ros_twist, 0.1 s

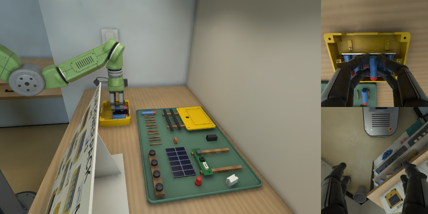R 378 -90 962, 0 0 -100, 0 100 0, 126, tips 18 -74 147, 18 74 147, -18 74 147, -18 -74 147. L 289 545 838, 0 0 -100, -67 74 0, 13, tips 19 11 147, 18 -18 147, -18 -16 146, -18 13 146. Base. Camera 815 51 1237, -45 75 -49, 84 54 5

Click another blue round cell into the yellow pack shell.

right_twist: {linear: {x: 0.000, y: 0.000, z: 0.000}, angular: {x: 0.00, y: 0.00, z: 0.00}}
right_gripper: {position: 0.126}
right_thumb: {thumb_x: 0.000, thumb_y: 0.000, thumb_z: 0.000}
right_index: {index_x: 0.000, index_y: 0.000, index_z: 0.000}
right_middle: {middle_x: 0.000, middle_y: 0.000, middle_z: 0.000}
right_ring: {ring_x: 0.000, ring_y: 0.000, ring_z: 0.000}
left_twist: {linear: {x: 0.000, y: 0.000, z: -0.005}, angular: {x: 0.00, y: 0.00, z: 0.00}}
left_gripper: {position: 0.000}
left_thumb: {thumb_x: 0.000, thumb_y: 0.000, thumb_z: 0.000}
left_index: {index_x: 0.000, index_y: 0.000, index_z: 0.000}
left_middle: {middle_x: 0.000, middle_y: 0.000, middle_z: 0.000}
left_ring: {ring_x: 0.000, ring_y: 0.000, ring_z: 0.000}
cmd_vel: {linear: {x: 0.000, y: 0.000}, angular: {z: 0.00}}
